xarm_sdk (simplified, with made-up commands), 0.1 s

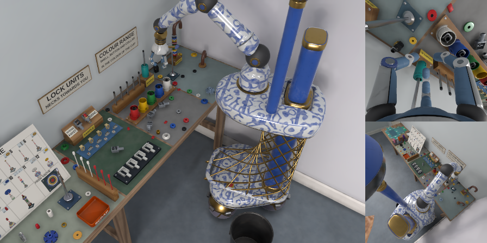R 591 -79 150, 8 -4 -100, 7 100 -4, 36, tips 0 -26 146, 22 13 146, -23 13 146. Base. Camera -87 1408 1376, 24 -65 -72, -94 -34 0
arm.set_servo_cartesian([591.3, -79.1, 150.0, -177.9, 4.6, 176.2])
arm.set_gripper_position(214)
arm.move_thumb(0.0, -25.9, 146.3)
arm.move_index(22.3, 13.0, 146.4)
arm.move_middle(-22.6, 12.7, 146.3)
base.move(0.0, 0.0, 0.0)

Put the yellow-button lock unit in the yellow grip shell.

arm.set_servo_cartesian([615.0, -120.5, 144.0, -177.1, 5.7, 185.0])
arm.move_thumb(0.0, -25.9, 146.0)
arm.move_index(22.4, 13.2, 146.4)
arm.move_middle(-22.7, 13.1, 146.0)
